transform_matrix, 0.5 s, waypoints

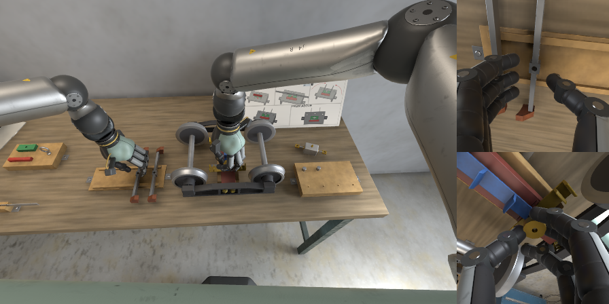R 491 18 114, -11 4 -99, -60 -80 4, 18, tips 0 -16 144, 23 6 145, 0 19 146, -23 -10 139. L 500 321 62, 1 -12 -99, -7 99 -12, 32, tips 0 25 145, 23 -24 146, 0 -24 147, -23 -24 146. Base. Head 1 54. Camera 131 5 678, 58 1 -81, 2 -100 0
right matrix: 0.793 -0.599 -0.109 0.491 -0.599 -0.800 0.036 0.018 -0.109 0.036 -0.993 0.114; gripper: 0.018; thumb: 0.000 -0.016 0.144; index: 0.023 0.006 0.145; middle: 0.000 0.019 0.146; ring: -0.023 -0.010 0.139
left matrix: -0.998 -0.070 0.006 0.500 -0.070 0.991 -0.118 0.321 0.003 -0.118 -0.993 0.062; gripper: 0.032; thumb: 0.000 0.025 0.145; index: 0.023 -0.024 0.146; middle: 0.000 -0.024 0.147; ring: -0.023 -0.024 0.146
base: 0.000 0.000 0.000
head: 0.022 0.944

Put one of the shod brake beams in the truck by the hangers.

right matrix: 0.170 -0.984 -0.057 0.492 -0.980 -0.175 0.097 0.019 -0.105 0.039 -0.994 0.114; gripper: 0.003; thumb: 0.000 0.011 0.129; index: 0.023 -0.008 0.138; middle: 0.000 0.001 0.139
left matrix: -0.998 -0.070 0.006 0.500 -0.070 0.991 -0.117 0.321 0.003 -0.117 -0.993 0.063
head: 0.023 0.943
